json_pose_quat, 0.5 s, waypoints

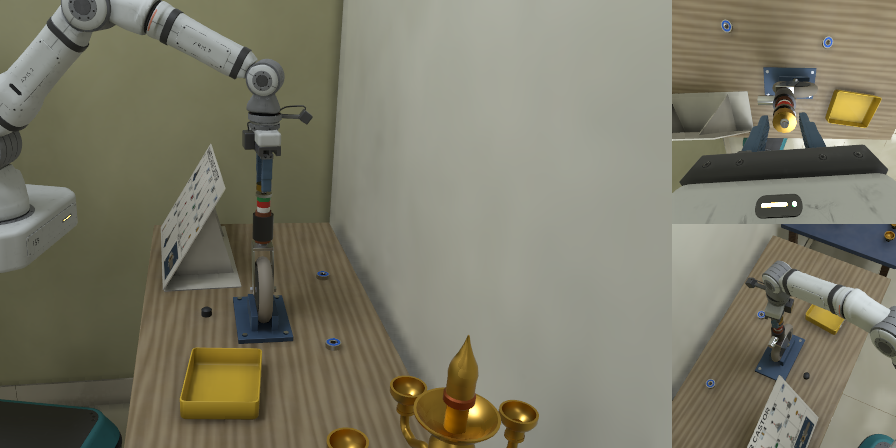R 673 -5 328, 1 0 -100, 36 -93 0, 43. Camera 893 -1371 767, -4 93 -36, 100 7 6
{"arm": {"position": [0.673, -0.005, 0.328], "rotation": [0.002, -0.983, -0.185, -0.004], "gripper": 0.043}}

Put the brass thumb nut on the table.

{"arm": {"position": [0.674, -0.004, 0.327], "rotation": [0.000, -0.992, -0.124, -0.004], "gripper": 0.000}}
